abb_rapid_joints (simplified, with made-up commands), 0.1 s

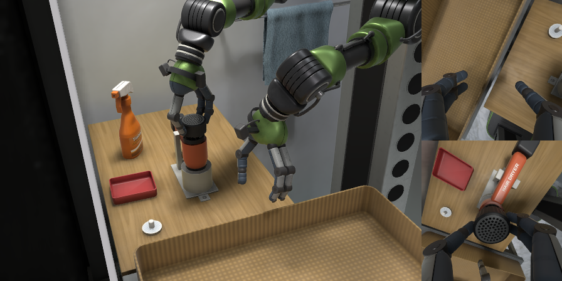R joints -38 17 80 -6 -60 -170, 520 108 180, -4 -2 -100, -87 -49 5, 50, tips 0 -35 144, 12 32 147, -12 33 146. L joints 22 -8 101 33 -81 75, 463 329 133, 25 23 -94, 29 -95 -15, 83, tips 0 51 146, 12 -50 146, -12 -50 146. Torso joints 765. Base. Camera 805 982 677, -30 -81 -51, -93 38 -5
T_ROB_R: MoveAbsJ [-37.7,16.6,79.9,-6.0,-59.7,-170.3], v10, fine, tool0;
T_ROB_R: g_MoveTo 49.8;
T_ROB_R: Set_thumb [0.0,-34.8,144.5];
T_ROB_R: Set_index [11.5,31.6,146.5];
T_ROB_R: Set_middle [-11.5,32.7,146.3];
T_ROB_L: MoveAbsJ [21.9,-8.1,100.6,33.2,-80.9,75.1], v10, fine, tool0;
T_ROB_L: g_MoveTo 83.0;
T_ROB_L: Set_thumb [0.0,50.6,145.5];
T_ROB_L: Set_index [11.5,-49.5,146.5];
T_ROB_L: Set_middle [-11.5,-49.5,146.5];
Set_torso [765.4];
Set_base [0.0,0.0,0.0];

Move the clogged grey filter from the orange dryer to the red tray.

T_ROB_R: MoveAbsJ [-37.5,16.5,82.1,-5.7,-61.7,-170.8], v100, fine, tool0;
T_ROB_R: g_MoveTo 34.9;
T_ROB_R: Set_thumb [0.0,0.4,131.7];
T_ROB_R: Set_index [11.5,2.7,136.6];
T_ROB_R: Set_middle [-11.5,3.7,138.2];
T_ROB_L: MoveAbsJ [20.3,-8.2,101.8,33.1,-81.9,76.0], v80, fine, tool0;
T_ROB_L: g_MoveTo 62.3;
T_ROB_L: Set_thumb [0.0,38.6,145.5];
T_ROB_L: Set_index [11.5,-37.5,146.5];
T_ROB_L: Set_middle [-11.5,-37.5,146.5];
Set_base [0.0,-0.2,0.0];
